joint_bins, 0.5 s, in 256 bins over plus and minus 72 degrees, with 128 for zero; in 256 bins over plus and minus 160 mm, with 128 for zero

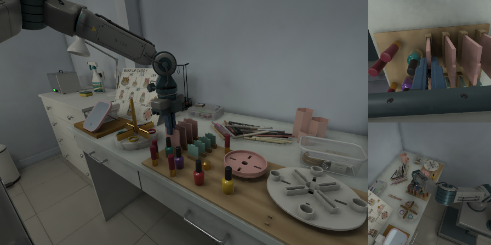R joints -43 63 -61 100 65 60 50, 589 32 91, 0 0 -100, 100 -4 0, 4. Torso joints 513. Base. Camera 177 -368 349, 72 59 -37, 61 -79 -7

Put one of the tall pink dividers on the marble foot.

126 123 124 128 122 132 130 1 128 128 128 128
